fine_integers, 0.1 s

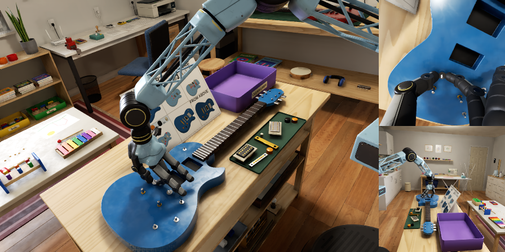R 592 610 67, 0 0 -100, -86 -51 0, 13, tips 0 -19 176, 30 123 159, 0 18 178, -30 122 159. Camera -12 812 698, 70 -43 -57, -59 -80 -12
59193,60953,6747,-27262,15523,-16,1313,0,-1851,17566,3034,12251,15896,0,1792,17760,-3034,12242,15908

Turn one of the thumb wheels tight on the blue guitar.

59087,60970,6120,-24331,19811,-29,1257,0,-1898,17597,3034,12606,15548,0,1658,17758,-3034,12504,15648
